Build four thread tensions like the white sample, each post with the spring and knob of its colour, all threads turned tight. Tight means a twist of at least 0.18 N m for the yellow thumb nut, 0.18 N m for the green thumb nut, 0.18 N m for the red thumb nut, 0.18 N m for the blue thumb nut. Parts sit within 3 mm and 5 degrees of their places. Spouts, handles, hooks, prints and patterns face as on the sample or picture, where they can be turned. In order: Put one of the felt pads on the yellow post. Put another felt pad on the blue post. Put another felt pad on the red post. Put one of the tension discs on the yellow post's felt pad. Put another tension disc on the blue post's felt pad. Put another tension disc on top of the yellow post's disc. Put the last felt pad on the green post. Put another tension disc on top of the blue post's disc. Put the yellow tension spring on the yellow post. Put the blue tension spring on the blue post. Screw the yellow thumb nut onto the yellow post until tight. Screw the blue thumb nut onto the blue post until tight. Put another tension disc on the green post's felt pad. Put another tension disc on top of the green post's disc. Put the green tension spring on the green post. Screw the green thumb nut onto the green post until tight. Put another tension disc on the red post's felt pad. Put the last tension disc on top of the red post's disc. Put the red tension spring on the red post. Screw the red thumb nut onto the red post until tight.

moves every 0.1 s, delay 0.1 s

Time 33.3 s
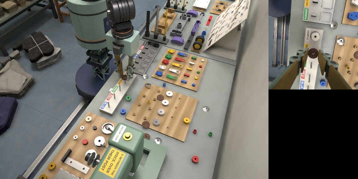C550 R488682426500600500591500458034e472488466

R500511500
R500515500
R500518500
R500517500
R500513500
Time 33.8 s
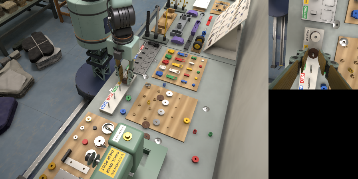C550 R488689426500600500591500458034e474492462

R500509500
hold
R500501500
hold
hold
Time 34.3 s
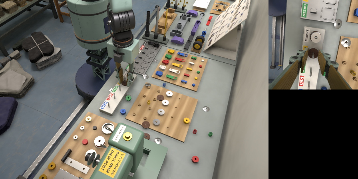C550 R488692426500600500591500458034e475495459

R500500500500500500511
hold
hold
hold
hold
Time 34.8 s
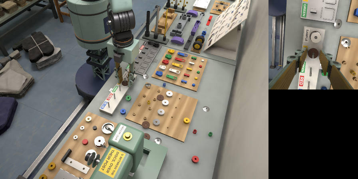C550 R488692426500600500591500458045e475495459

hold
R500498500
R500488500
R500477500
R500470499
R502471495
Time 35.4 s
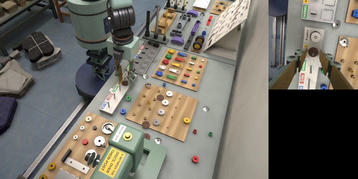C550 R488687426500600500591500458045e474491463

R508481480
R515494464500502500500
R520505451501503500500
R522508445500504500500
R523511442499504500500
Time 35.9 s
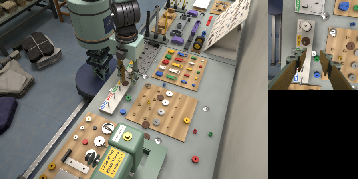C550 R494679412500600500590500456045e474491463

R524512443499504500500
R523512442498504499500
R523513443497504499500
R521514447497503499500
R519514453497503499500
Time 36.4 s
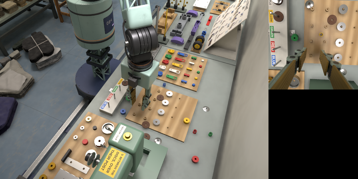C550 R508686379499600502586502449045e481513447

R513512466
R509510478
R505507489
hold
hold
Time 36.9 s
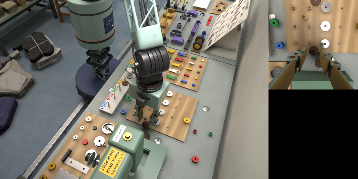C550 R513690366499600501585501447045e483521442

hold
R500506501
R500512501
R500513501
R500509500
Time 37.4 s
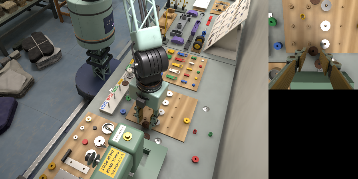C550 R513694366500600500585500447045e484523441

R500505500
R500504500
hold
hold
hold
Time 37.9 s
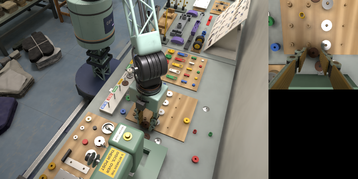C550 R513696366500600500585500447045e484524440

R500500500500501500482
hold
hold
hold
hold
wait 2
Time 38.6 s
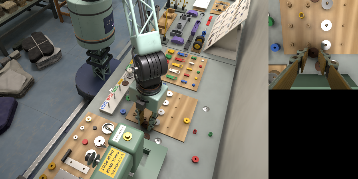C550 R513696366500600500584500446034e484524440

hold
R500490500
R498479501
R488475506
R475481512
R460483520
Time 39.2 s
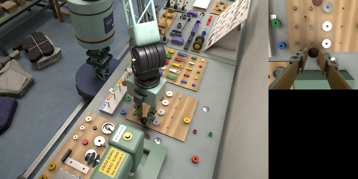C550 R510688368500600499584499446034e482518443

R451482526
R446483528
R446486527
R449489525
R455492523
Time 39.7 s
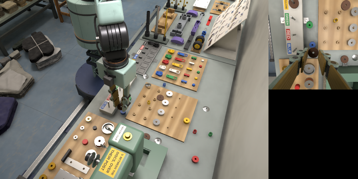C550 R480679382502600498584497446034e462499451

R468500517
R481505510
R492507504
R498503501
hold
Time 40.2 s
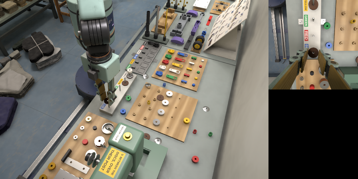C550 R470680387500600500584499446034e456497452

hold
R500501500
R500502500
R500504499
R500504499
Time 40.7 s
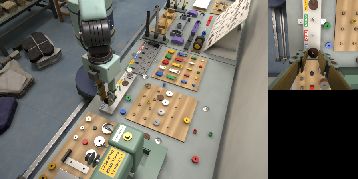C550 R470681387500600500584500446034e457498452

R500505500
R500506500
R501510500
R500515500
R500518500
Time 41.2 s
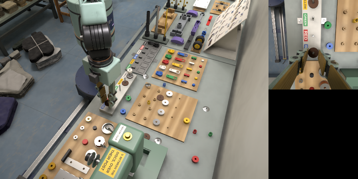C550 R471685387500600500584500446034e457500450

R500518500
R500513500
R500508500
R500504500
hold
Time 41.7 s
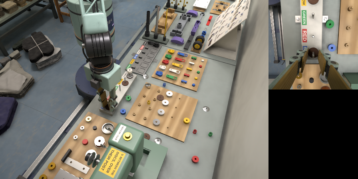C550 R470692387500600500584500446034e458505446

hold
hold
R500500500500500500510
hold
hold
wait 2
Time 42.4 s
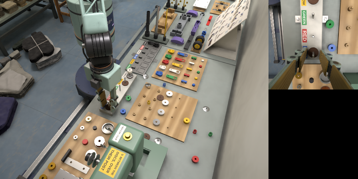C550 R470692387500600500584500446045e458505445

hold
R500494500
R500485500
R501475500
R502469499500499500500
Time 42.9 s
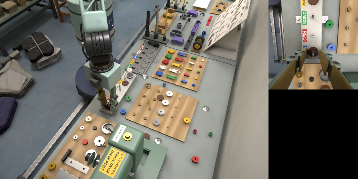C550 R470689387500600499584500446044e458503447

R510471492500498500500
R522481482501496500500
R534493472501494500500
R541501466501493500500
R544505464500492500500
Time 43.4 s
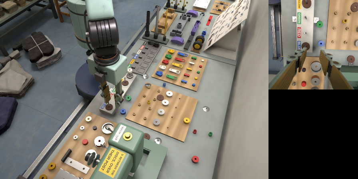C550 R479677380500600500587500451045e462500451

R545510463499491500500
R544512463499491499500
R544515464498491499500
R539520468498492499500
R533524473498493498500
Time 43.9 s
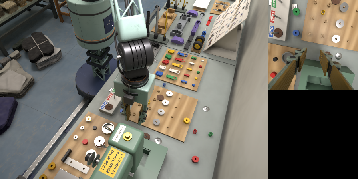C550 R503682361499600502594502466045e476517442

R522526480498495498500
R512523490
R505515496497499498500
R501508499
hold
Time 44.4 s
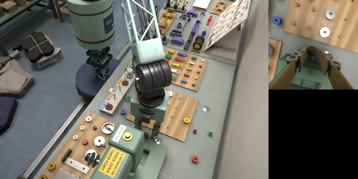C550 R514693352499600501596501473045e483531436

hold
hold
R500491500
R500481500
R499474501
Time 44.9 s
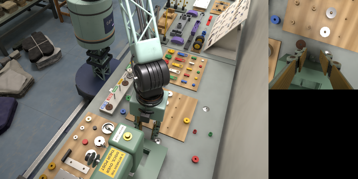C550 R514692352500600499596500473044e482530436

R497476502
R489487509501499500500
R481502516
R478517518501499500500
R481525515
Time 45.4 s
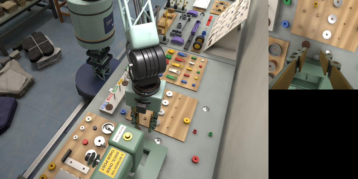C550 R508685357501600499597499474045e478521440

R489525509500499501500
R496519504
R500509501
R500503500
hold
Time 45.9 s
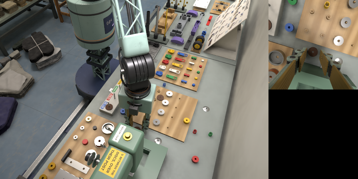C550 R504694360500600499597500475044e477524438

hold
R499506500
R499510501
R500511500
R500507500
